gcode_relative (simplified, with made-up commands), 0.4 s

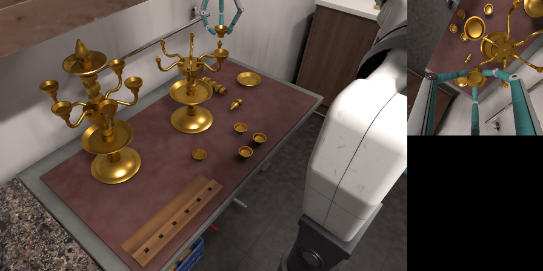R 585 -334 351, 1 -10 -100, 98 20 -1, 38, tips 0 -25 198, 22 13 199, -23 13 199. Base. Camera -21 364 791, 50 -51 -70, -71 -70 1

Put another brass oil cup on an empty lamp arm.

G91 G1 X-0.8 Y1.6 Z-8.7 A0.3 B-0.3 C0.0 S23.6
